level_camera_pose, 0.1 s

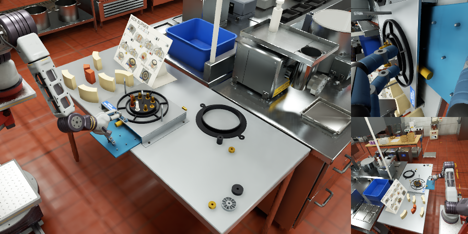R -219 917 1023, 62 52 58, -37 86 -36, 104, tips 18 -25 147, 18 95 136, -18 94 136, -18 -25 147. Base. Camera 1012, 2 65 76, 100 -3 0
R445729506562552558463586464104t500500500i500500500m500500500r500500500 B500500500

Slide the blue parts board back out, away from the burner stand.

R445728506563552558462585464108i500507493m500508492
